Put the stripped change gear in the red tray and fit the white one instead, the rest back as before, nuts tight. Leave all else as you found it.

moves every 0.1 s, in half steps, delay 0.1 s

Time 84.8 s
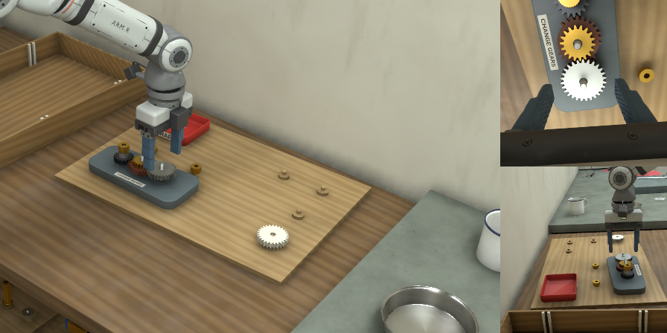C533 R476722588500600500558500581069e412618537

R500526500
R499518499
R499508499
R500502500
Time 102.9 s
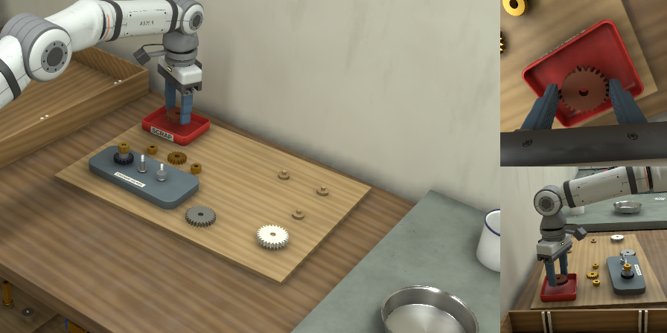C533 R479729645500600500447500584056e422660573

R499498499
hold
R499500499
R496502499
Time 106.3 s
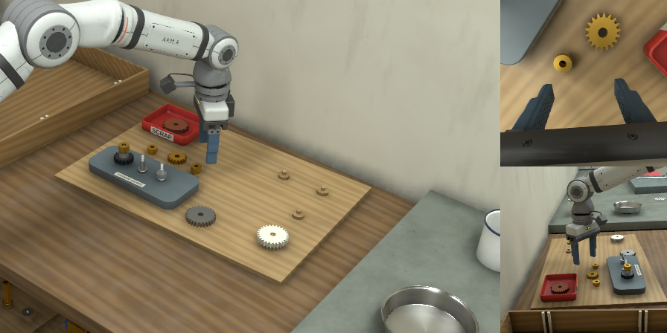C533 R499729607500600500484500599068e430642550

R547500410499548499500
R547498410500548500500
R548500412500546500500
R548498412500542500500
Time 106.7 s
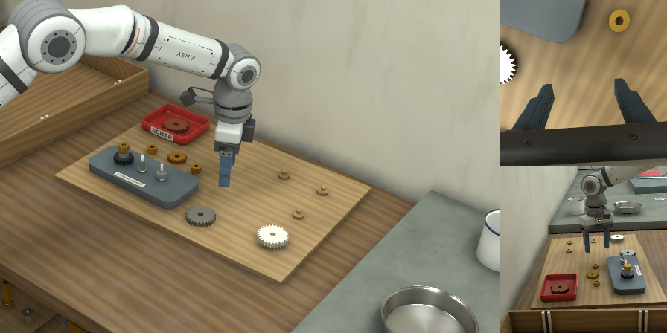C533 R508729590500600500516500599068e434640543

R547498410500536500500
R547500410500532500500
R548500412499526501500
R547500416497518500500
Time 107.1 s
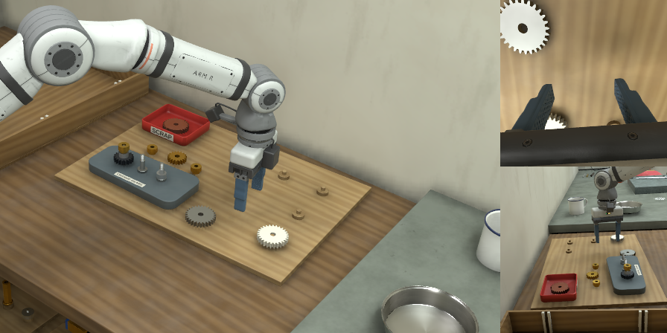C533 R519729570500600501544499590068e439640534

R541500424499512499500
R531500440500508500500
R519500462500506500500
R510500482
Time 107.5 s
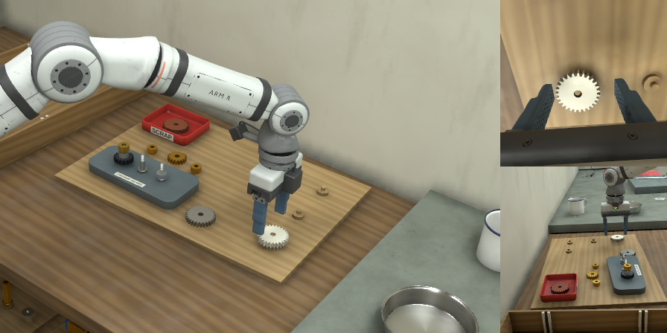C533 R528729554500600500553500585068e443643526

R504498493
hold
R500500500
hold
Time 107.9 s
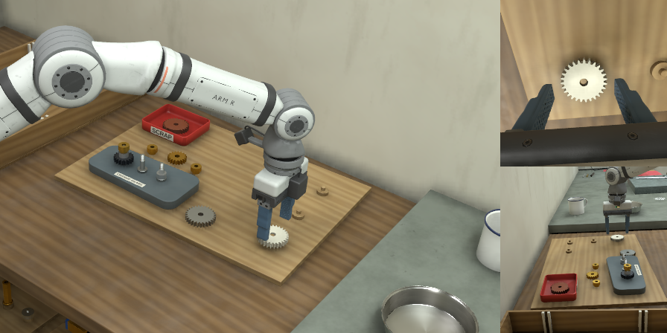C533 R529729551500600500554500584068e444643525

hold
hold
R500504500500504500500
R499510501500510500500
R497520500
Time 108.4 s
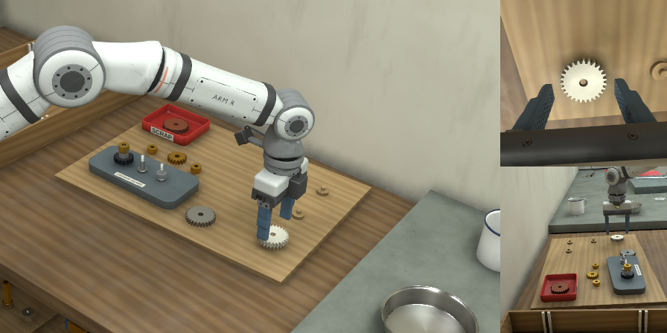C533 R529729551500600500555500583068e444643525

R499526499
R501522499
R500514500
R500506500
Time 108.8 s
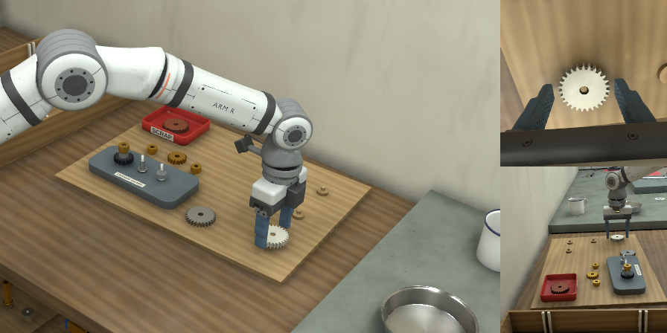C533 R529734551500600500558500582068e445645525

hold
hold
R500498500500500500478
hold
hold
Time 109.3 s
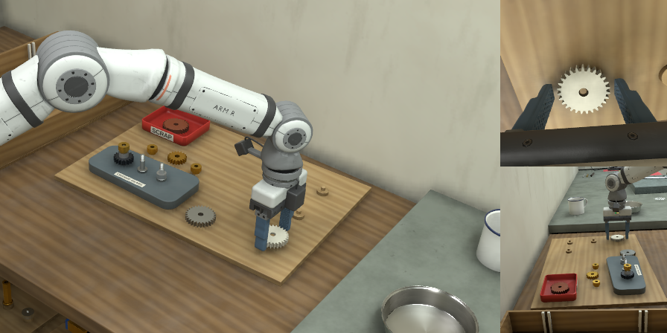C533 R529735551500600500558500582068e445645525

hold
R499500499
hold
hold
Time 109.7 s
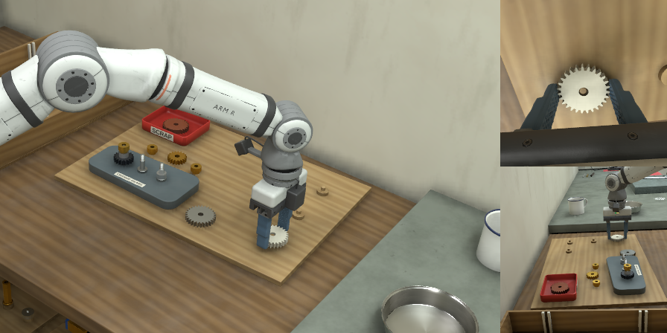C533 R529735551500600500558500582057e445645525

R500500500
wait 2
R500496500
R500490500
R500474500
R497458503
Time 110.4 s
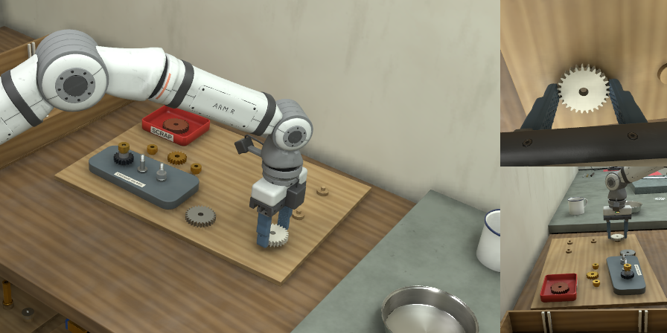C533 R529734551500600500558500582056e445645525

R489446508
R476444515
R456452529
R436466543
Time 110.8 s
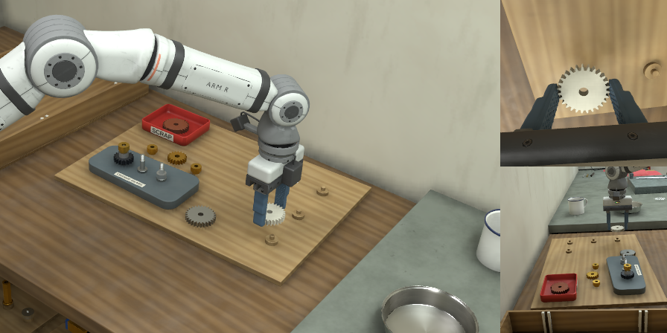C533 R525723554500600500558500582056e441640525

R423482552
R418494557
R417498558
R416498557500502500500
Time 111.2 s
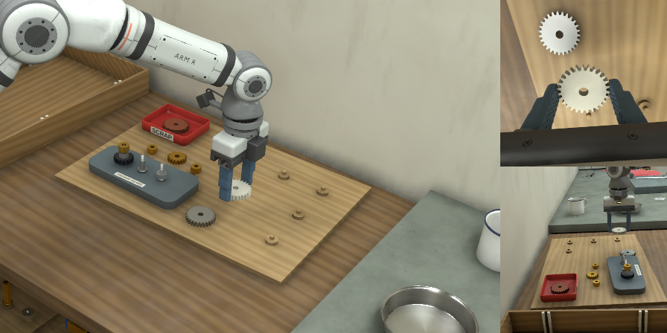C533 R509719565500600500558500582056e430629529

R414498555
R416500557
R417500558
R416500557
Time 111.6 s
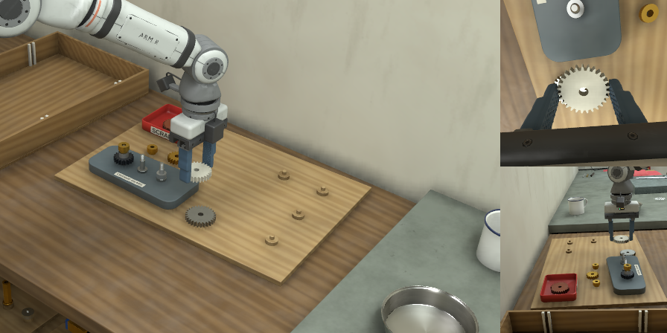C533 R490719578501600500559500581056e419622533

R417498555501502501500
R418498554
R430500548
R444498537
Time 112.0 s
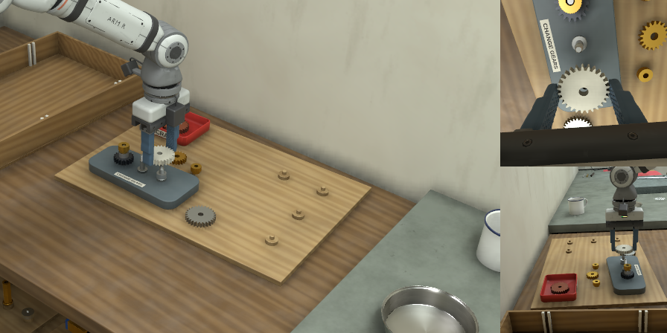C533 R472719590501600500559500581056e410617537

R464500523
R481500512
hold
hold
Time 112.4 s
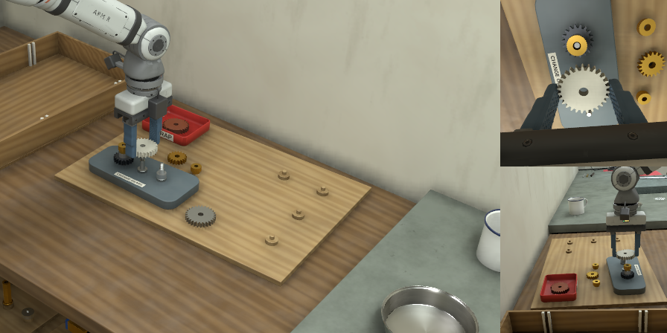C533 R466719594500600500559500581056e406616539

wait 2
R501502499
R501506499500502500500
R501512499
R500518500
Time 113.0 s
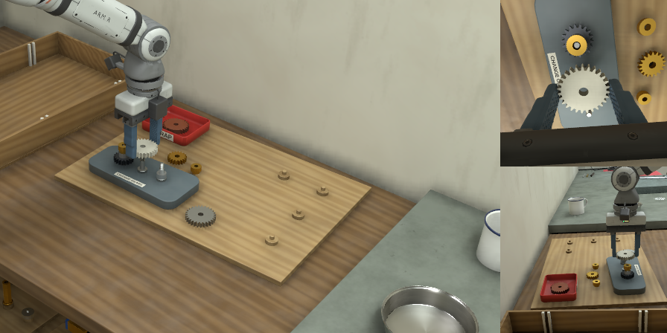C533 R466720594500600500560500580056e406616539

R499520499
R499522499
R500522500
R500522500
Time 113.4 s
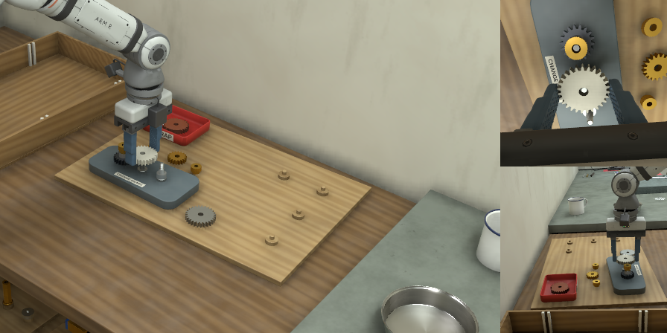C533 R466724594500600500560500580056e407617540

R499520499
R500518500
R500514500
R500510500
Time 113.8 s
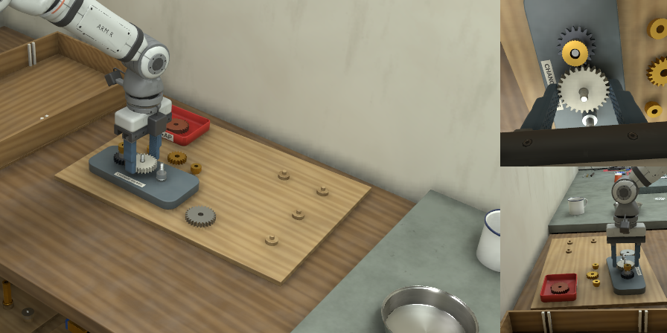C533 R466729594500600500560500580056e409619542

hold
hold
R500500500500500500512
hold
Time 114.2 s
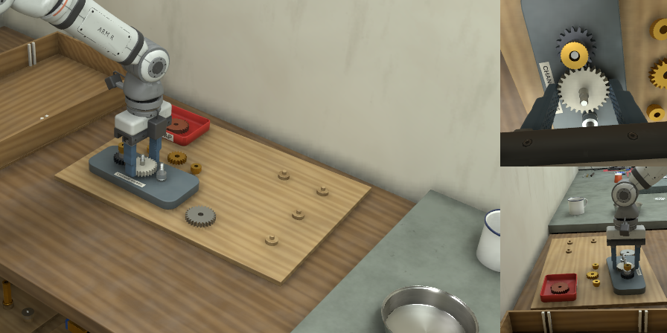C533 R466730594500600500560500580056e409619542

hold
hold
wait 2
R500492500
R500482500
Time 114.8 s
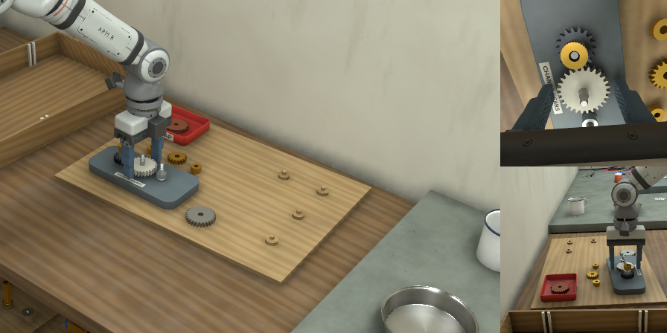C533 R466730594500600500560500580068e409619542

R500464500
R499454499
R500460500
R503472503500500500482
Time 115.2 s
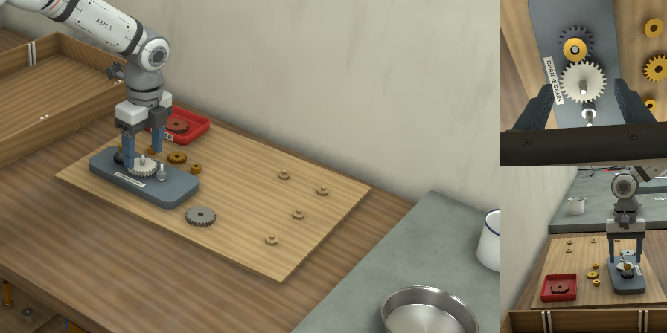C533 R466723594500600500560500580068e407617540

R511488514
R521498527500498500500
R536502549499496501500
R550502566500494500500
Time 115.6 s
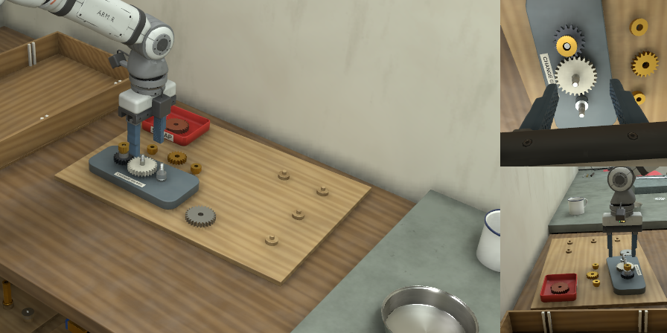C533 R468720597500600500560500580053e408618541

R554512570500494500500
R548526564500494500500
R536542546500494500500
R519550526501496499500
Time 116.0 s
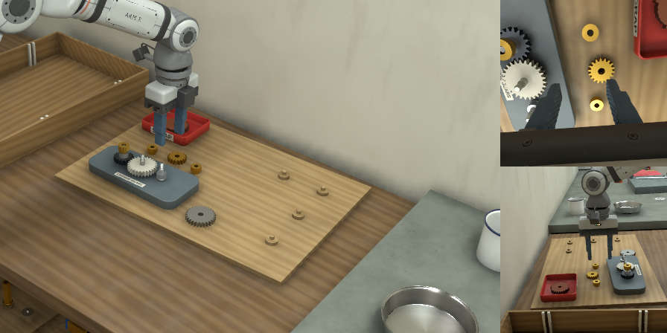C533 R479722611500600499556501583050e417630551

R507538510501498499500
R501522501
hold
hold
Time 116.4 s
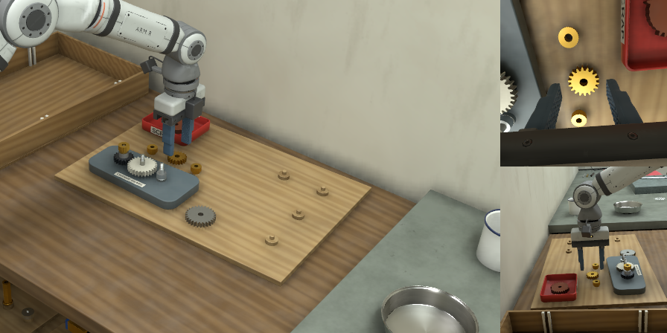C533 R481731615500600500554500584050e420636555

hold
R500500500
hold
R500504500
R499508499
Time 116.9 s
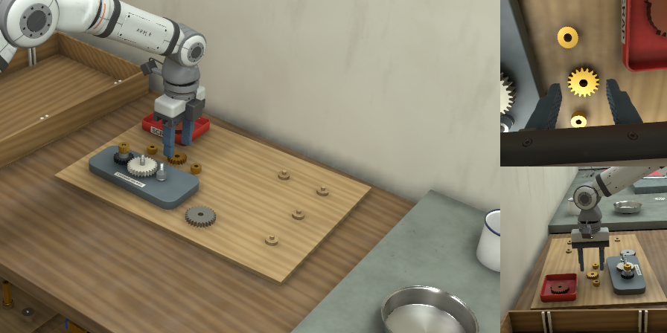C533 R481731615500600500554500584050e420636555

R499518499
R500526500
R500522500
R500514500
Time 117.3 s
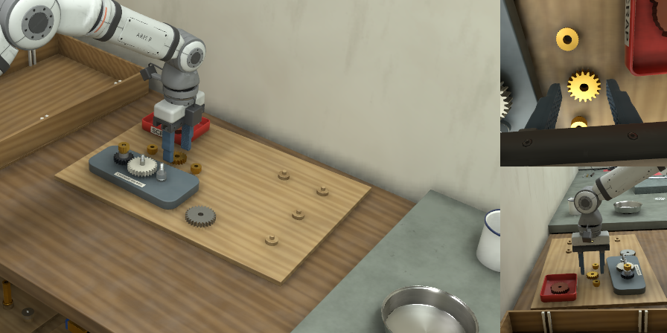C533 R481735615500600500554500584050e421637556

hold
hold
R500500500500498500478
hold
